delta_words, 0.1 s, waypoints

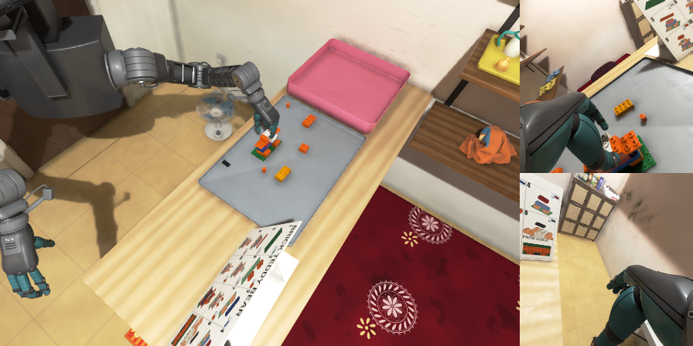R -470 770 220, 0 100 0, 21 0 -98, 96, tips 15 -12 123, 21 106 124, 4 106 125, -13 107 122. L 67 878 762, 1 100 0, -80 1 60, 26, tips 15 -19 125, 15 -75 126, 6 -43 74, -10 -40 66. Base. Camera 1781, 5 83 55, 100 -5 0

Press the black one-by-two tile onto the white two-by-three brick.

R right 0 L up 2 tipleft 1 open 1t500500500i500500500m500500500r500500498 B500500500
